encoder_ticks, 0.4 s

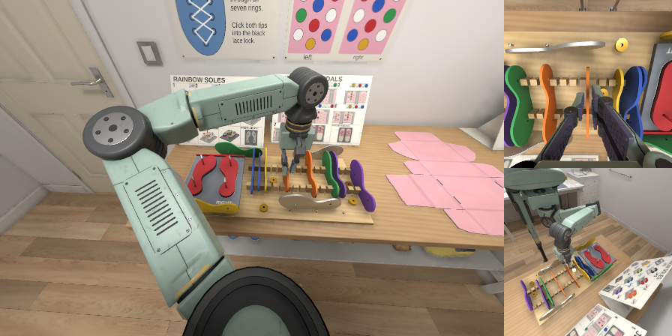R joints -49 111 74 115 65 95 110, 624 -94 116, 0 0 -100, 0 100 0, 12. Torso joints 584. Base. Head 3 45. Camera 237 4 496, 71 4 -71, 5 -100 0
1488,3306,2893,3357,2784,3123,3305,12,584,0,0,2048,2081,2560

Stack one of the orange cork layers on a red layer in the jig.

1488,3302,2901,3360,2792,3118,3304,12,584,0,0,2048,2081,2560
